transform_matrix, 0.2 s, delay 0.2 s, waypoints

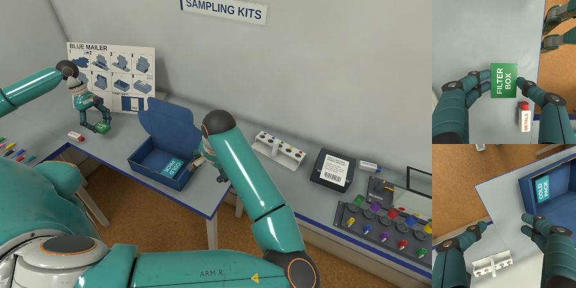R 430 -226 157, 16 22 -96, 26 93 25, 59, tips 0 -39 145, 12 38 147, -12 37 146. L 460 325 69, -7 -29 -95, -100 -1 7, 40, tips 0 29 145, 12 -29 146, -12 -28 147. Base. Camera 63 -462 724, 59 35 -72, 50 -87 -1
right matrix: -0.951 0.261 0.164 0.430 0.293 0.931 0.216 -0.226 -0.097 0.254 -0.962 0.157; gripper: 0.059; thumb: 0.000 -0.039 0.145; index: 0.012 0.038 0.147; middle: -0.012 0.037 0.146
left matrix: 0.035 -0.997 -0.065 0.460 -0.957 -0.015 -0.290 0.325 0.289 0.072 -0.955 0.069; gripper: 0.040; thumb: 0.000 0.029 0.145; index: 0.012 -0.029 0.146; middle: -0.012 -0.028 0.147
base: 0.000 0.000 0.000

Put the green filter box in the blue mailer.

right matrix: -0.951 0.260 0.168 0.430 0.292 0.933 0.211 -0.226 -0.102 0.250 -0.963 0.157; gripper: 0.060; middle: -0.012 0.038 0.147
left matrix: 0.040 -0.997 -0.069 0.459 -0.957 -0.019 -0.290 0.246 0.288 0.077 -0.955 0.091; gripper: 0.025; thumb: 0.000 0.019 0.143; index: 0.012 -0.020 0.144; middle: -0.012 -0.021 0.145
base: 0.001 0.000 -0.001
